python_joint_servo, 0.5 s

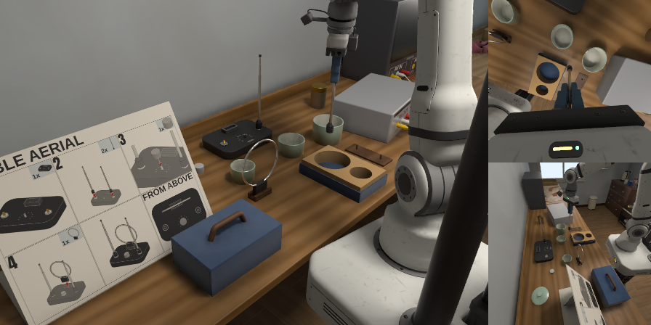R joints 21 11 106 -1 62 -59, 491 -171 241, 1 -1 -100, 62 -79 1, 7. Torso joints 536. Camera -292 651 652, 71 -48 -52, -56 -83 0
arm.servo_j([0.374, 0.199, 1.851, -0.010, 1.082, -1.033])
arm.gripper.move(0.007)
torso.move(0.536)

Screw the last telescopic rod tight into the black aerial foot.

arm.servo_j([0.141, 0.250, 1.781, -0.003, 1.101, -1.679])
arm.gripper.move(0.001)
